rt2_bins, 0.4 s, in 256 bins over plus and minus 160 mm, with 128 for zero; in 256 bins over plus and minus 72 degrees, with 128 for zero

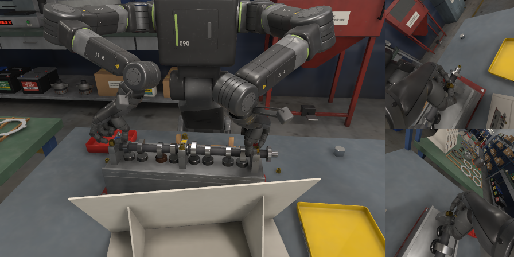R 469 -188 162, 1 0 -100, 1 -100 0, 9, tips 18 30 106, 18 64 107, 6 44 74, -10 41 66, -22 39 60. L 467 203 161, 0 0 -100, 87 -49 0, 9, tips 18 -30 106, 18 -64 108, 7 -44 74, -10 -40 66, -21 -39 59. Base. Camera 1079 128 582, -86 -13 -50, -13 99 -2

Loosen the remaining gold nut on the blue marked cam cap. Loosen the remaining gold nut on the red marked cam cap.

0 128 128 128 128 128 128 244 128 131 128 128 125 128 128 128 128 128 128 128 128 128 128 128 128 128 128 128 128 244 128 124 128 128 132 128 128 128 128 128 128 128 128 128 128 128 128 128
